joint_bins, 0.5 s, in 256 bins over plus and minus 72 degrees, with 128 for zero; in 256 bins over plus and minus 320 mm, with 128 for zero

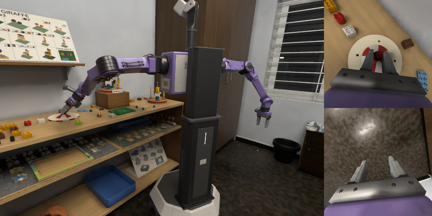R joints 146 83 -76 67 49 -41 -25, -15 -729 652, 0 0 -100, 100 7 0, 60. L joints 90 117 65 101 -131 -56 -82, 303 759 822, 26 66 -70, 93 -36 0, 27. Torso joints 705. Base. Camera -896 618 1120, 88 -40 -24, -41 -91 3

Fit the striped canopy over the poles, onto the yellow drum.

128 128 128 128 128 128 128 163 123 139 151 152 166 103 111 47 128 128 128 128
